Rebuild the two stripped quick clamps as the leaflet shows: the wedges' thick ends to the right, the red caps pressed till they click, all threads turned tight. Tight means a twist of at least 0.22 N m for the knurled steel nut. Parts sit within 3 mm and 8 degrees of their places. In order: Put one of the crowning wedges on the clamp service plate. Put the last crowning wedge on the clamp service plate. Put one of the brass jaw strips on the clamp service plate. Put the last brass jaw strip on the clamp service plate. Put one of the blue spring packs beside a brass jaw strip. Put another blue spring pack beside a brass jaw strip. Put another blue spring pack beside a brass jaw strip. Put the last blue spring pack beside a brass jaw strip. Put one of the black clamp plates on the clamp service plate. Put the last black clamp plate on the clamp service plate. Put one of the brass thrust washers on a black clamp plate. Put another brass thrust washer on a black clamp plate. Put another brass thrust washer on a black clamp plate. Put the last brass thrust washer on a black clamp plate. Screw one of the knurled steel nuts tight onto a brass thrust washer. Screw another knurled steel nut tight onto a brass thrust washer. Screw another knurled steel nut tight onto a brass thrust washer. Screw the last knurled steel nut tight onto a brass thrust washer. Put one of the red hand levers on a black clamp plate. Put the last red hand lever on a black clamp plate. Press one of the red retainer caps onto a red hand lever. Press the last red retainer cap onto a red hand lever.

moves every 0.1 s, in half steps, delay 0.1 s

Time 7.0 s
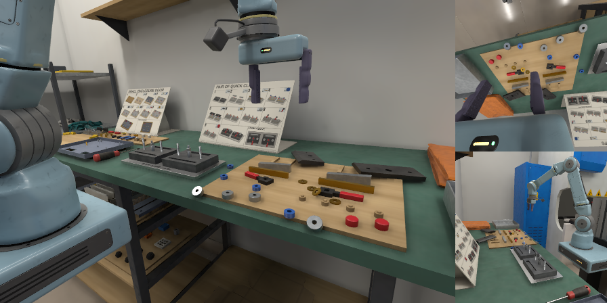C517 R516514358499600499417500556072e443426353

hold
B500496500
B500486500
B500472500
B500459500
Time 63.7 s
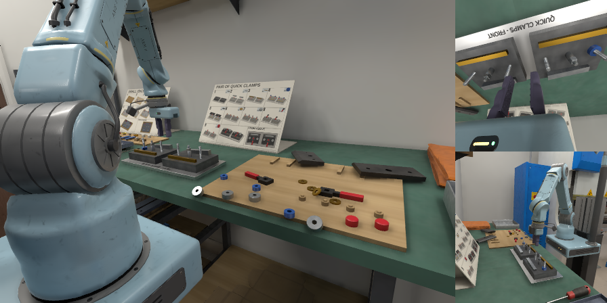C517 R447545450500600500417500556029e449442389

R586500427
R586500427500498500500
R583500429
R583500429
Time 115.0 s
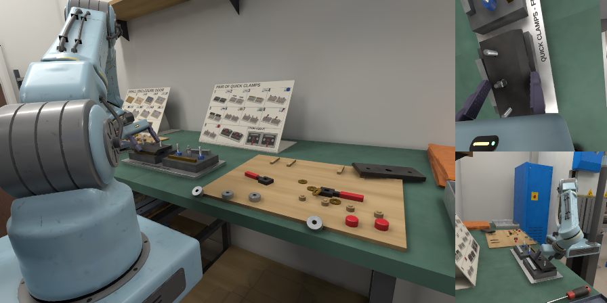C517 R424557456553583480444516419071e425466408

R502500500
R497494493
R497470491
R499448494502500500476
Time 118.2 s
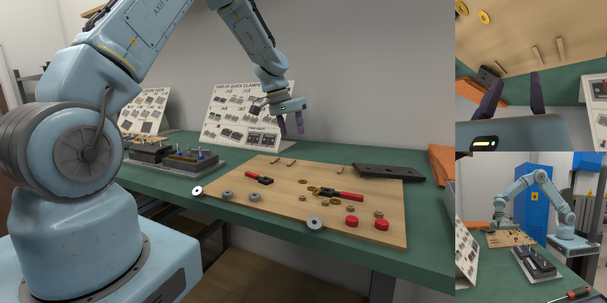C517 R547544426520597489436521574047e488447384

R591500479508536487500
R591498479508534487500
R593498477508534487500
R595500478508536487500
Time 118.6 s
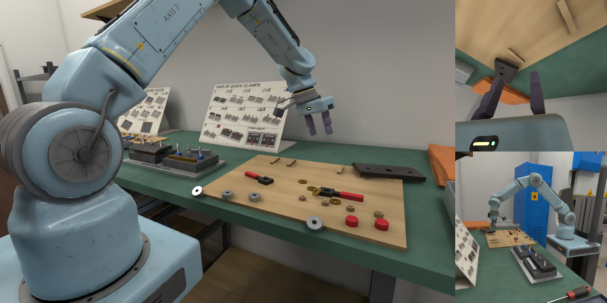C517 R567544421526596489460521589047e496453385

R595500478506536487500
R595500480508536487500
R595500480508536487500
R591500477508534487500
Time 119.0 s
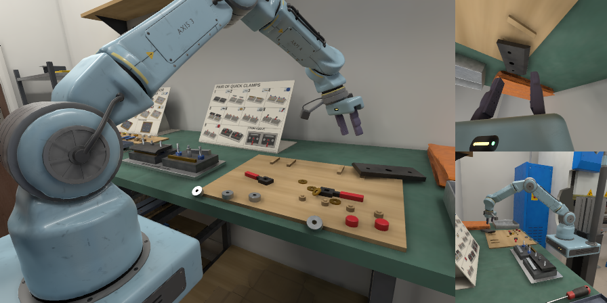C517 R588544416532594486488518598047e505462387

R580510481508534487500
R570522484508534489500
R555546489505522493500
R538562490503508496500
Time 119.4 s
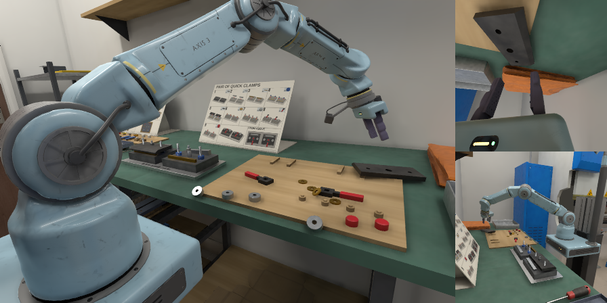C517 R605548412535592483514513598047e515474388

R519562495500502498500
R506546499
R500524500
R500508500
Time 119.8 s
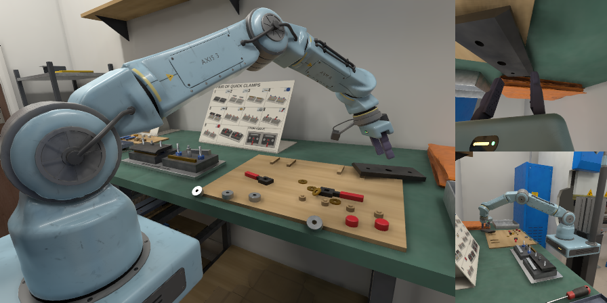C517 R609560411536592482516512598047e520484389

hold
hold
R501512496498500500500
R503524492496502499500
R503528494496502499500
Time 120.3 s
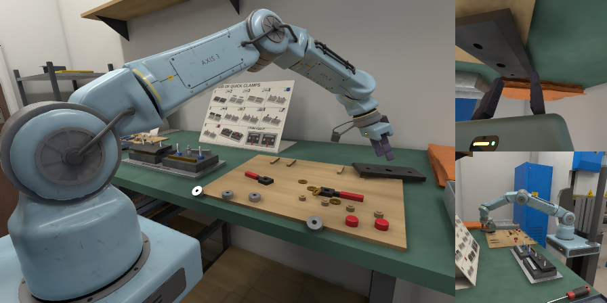C517 R609561411536591482516513598047e520485389

R503522496
R500518498498500500500
R500518500
R500510500
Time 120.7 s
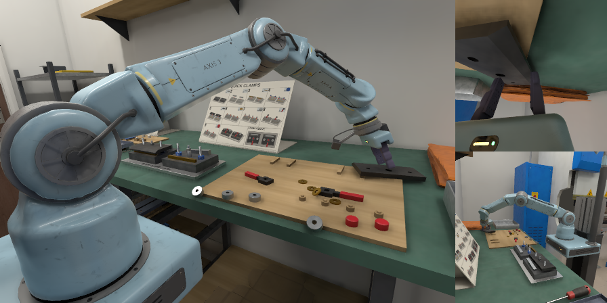C517 R609566410536591480517515597047e521488390

R498508498
hold
hold
hold
